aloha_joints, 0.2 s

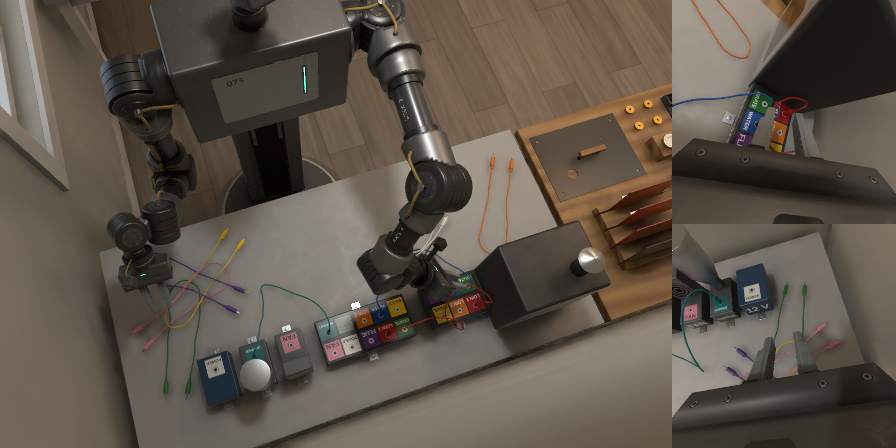R joints -3 1 13 138 60 -101 -69, 410 -380 163, 65 0 -76, 0 -100 0, 26. L joints 89 1 -142 77 -84 -14 -81, 582 325 142, 24 73 -64, 90 8 44, 26. Torso joints 845. Base. Camera 779 -93 1489, -31 12 -94, 32 95 2
[1.561, 0.024, -2.476, 1.349, -1.461, -0.251, -1.414, 0.24, -0.049, 0.009, 0.223, 2.402, 1.052, -1.754, -1.198, 0.24, 0.845, 0.000, 0.000, 0.000]

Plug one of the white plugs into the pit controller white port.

[1.561, 0.048, -2.463, 1.365, -1.467, -0.171, -0.986, 0.24, -0.049, 0.011, 0.224, 2.403, 1.052, -1.757, -1.197, 0.24, 0.844, 0.000, 0.000, 0.000]
